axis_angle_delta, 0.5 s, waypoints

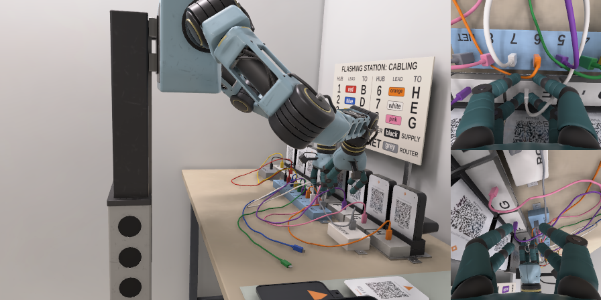R 472 -90 129, 13 49 -86, -97 26 0, 39, tips 19 -27 131, 19 28 131, -19 27 131, -19 -28 131. L 505 87 54, 0 -1 -100, -1 100 -1, 16, tips 19 17 131, 19 -16 130, -19 -8 130, -19 9 130. Base. Camera -68 -1040 407, 20 96 -18, 98 -20 3

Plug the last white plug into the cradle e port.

right position: -0.1 -0.7 1.6; rotation: -0.89 -0.45 -0.01 0.5; gripper: 3.9; thumb: 0.0 0.1 0.0; index: 0.0 0.0 0.0; middle: 0.0 0.0 0.0; ring: 0.0 0.0 0.0
left position: 0.0 0.0 -0.2; rotation: -0.05 1.00 -0.04 0.6; gripper: 4.1; thumb: 0.0 1.0 0.1; index: 0.0 -1.6 0.1; middle: 0.0 -2.7 0.0; ring: 0.0 2.4 0.0
base: 0.0 0.0 0.0
